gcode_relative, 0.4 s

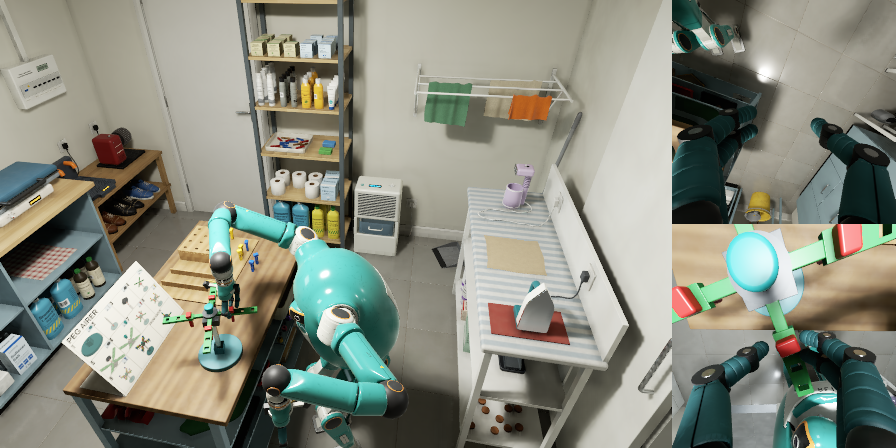R 389 -26 1060, 1 -5 -100, -41 -91 5, 34, tips 0 -26 145, 12 25 146, -12 25 146. L 295 465 1042, 1 1 -100, 16 99 1, 59, tips 0 39 145, 12 -37 146, -12 -37 146. Base. Camera 322 1119 2201, -23 -78 -58, -96 29 -2

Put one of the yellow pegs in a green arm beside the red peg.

T1 G91 G1 X-1.7 Y-31.5 Z48.7 A0.0 B0.0 C0.0 S33.9
T2 G91 G1 X0.0 Y0.0 Z0.0 A0.0 B0.0 C0.0 S59.7
